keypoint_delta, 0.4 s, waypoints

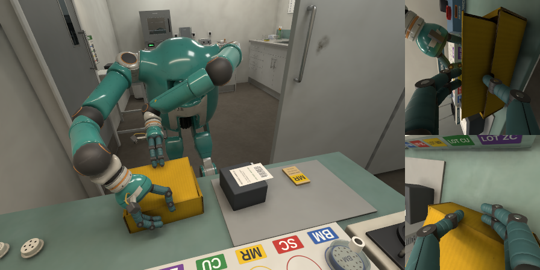R -129 441 336, 52 85 3, -75 48 -45, 30, tips 0 -24 146, 12 23 146, -12 24 147. L -164 395 484, 22 47 -85, -13 88 45, 38, tips 0 28 146, 12 -27 147, -12 -27 147. Base. Camera 504, -3 51 86, 100 5 0

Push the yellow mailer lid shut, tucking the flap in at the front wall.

R500500501497502496503498500t500500500i500500500m500500500 L502474488490539546494564528t500500500i500501500m500501500 B500500500
